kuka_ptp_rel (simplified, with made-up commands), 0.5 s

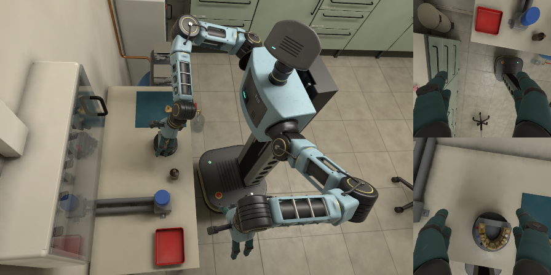R joints 109 11 -112 102 -102 68 3, 491 19 114, 44 0 -90, 1 -100 0, 112, tips 19 -66 131, 19 65 131, -19 65 131, -19 -66 131. L joints 21 124 -4 100 -55 102 -83, 342 456 339, 0 0 -100, 0 -100 0, 112, tips 19 66 131, 19 -66 131, -19 -66 131, -19 66 131. Torso joints 728. Base. Camera 536 536 1133, -21 -42 -88, -96 24 12

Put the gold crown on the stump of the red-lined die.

R: PTP_REL {A1 0.99, A2 2.46, A3 0.56, A4 1.61, A5 0.91, A6 -0.30, A7 -3.15}
R: GRIP(72.3)
R: SET_thumb({thumb_x 0.0, thumb_y 17.1, thumb_z -2.3})
R: SET_index({index_x 0.0, index_y -16.6, index_z -2.1})
R: SET_middle({middle_x 0.0, middle_y -16.1, middle_z -1.6})
R: SET_ring({ring_x 0.0, ring_y 17.6, ring_z -3.0})
